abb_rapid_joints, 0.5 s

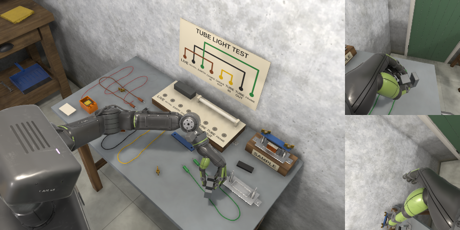R joints 3 42 45 133 -118 77 -75, 431 -391 375, 75 66 -7, 60 -72 -35, 96, tips 15 -12 123, 21 106 124, 4 106 125, -13 107 122, -28 104 102. L joints 53 31 -54 82 96 -62 2, 496 26 123, -43 -47 -77, -73 69 -1, 19, tips 15 -29 124, 22 -63 126, 4 -63 125, -13 -63 122, -28 -59 109. Torso joints 450. Base. Camera 137 -351 1048, 32 58 -75, 88 -48 1
T_ROB_R: MoveAbsJ [2.9,41.5,44.8,132.7,-117.7,76.7,-74.8], vmax, fine, tool0;
T_ROB_R: g_MoveTo 96.0;
T_ROB_R: Set_thumb [14.9,-12.0,123.1];
T_ROB_R: Set_index [21.1,105.6,124.2];
T_ROB_R: Set_middle [3.9,106.3,125.3];
T_ROB_R: Set_ring [-12.5,106.7,121.6];
T_ROB_R: Set_little [-28.2,104.4,102.2];
T_ROB_L: MoveAbsJ [53.2,30.9,-54.0,82.2,96.3,-61.9,1.6], vmax, fine, tool0;
T_ROB_L: g_MoveTo 18.7;
T_ROB_L: Set_thumb [14.9,-29.4,124.4];
T_ROB_L: Set_index [21.6,-62.9,126.0];
T_ROB_L: Set_middle [3.6,-63.2,125.4];
T_ROB_L: Set_ring [-12.7,-63.0,121.8];
T_ROB_L: Set_little [-27.8,-59.1,109.1];
Set_torso [449.6];
Set_base [0.0,0.0,0.0];

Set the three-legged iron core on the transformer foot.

T_ROB_L: MoveAbsJ [54.5,32.1,-55.8,88.2,77.8,-50.4,30.3], vmax, fine, tool0;
T_ROB_L: g_MoveTo 3.3;
T_ROB_L: Set_thumb [15.9,-49.4,117.4];
T_ROB_L: Set_index [20.6,-51.0,122.0];
T_ROB_L: Set_middle [4.4,-56.5,123.2];
T_ROB_L: Set_ring [-11.8,-59.2,120.8];
T_ROB_L: Set_little [-27.8,-59.0,109.1];
